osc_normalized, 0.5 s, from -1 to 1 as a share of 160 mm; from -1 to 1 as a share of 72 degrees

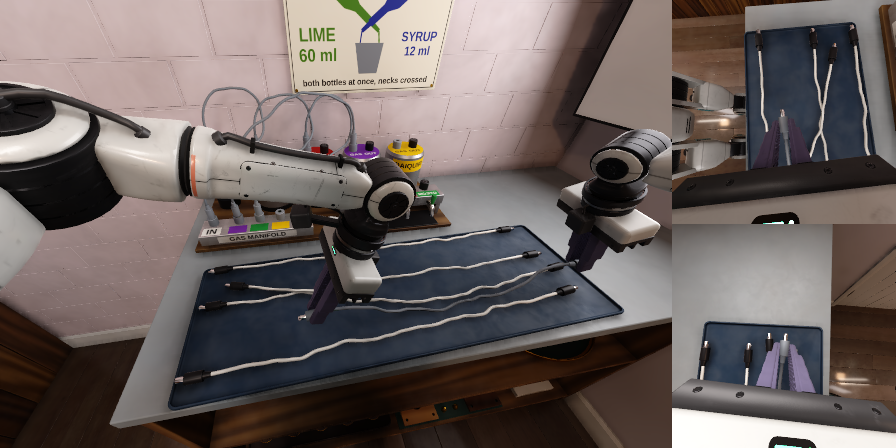R 445 -558 73, 2 -36 -93, -100 1 -2, 16. L 391 0 68, -4 36 -93, 99 15 2, 16. Base. Camera 154 -9 470, 76 -8 -65, -11 -99 0

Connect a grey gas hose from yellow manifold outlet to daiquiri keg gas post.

[0.327, 0.331, 0.666, 0.225, -0.075, -0.296, 1.00, 0.203, 0.175, 0.483, -0.213, -0.085, 0.242, 1.00, 0.000, 0.000, 0.000]
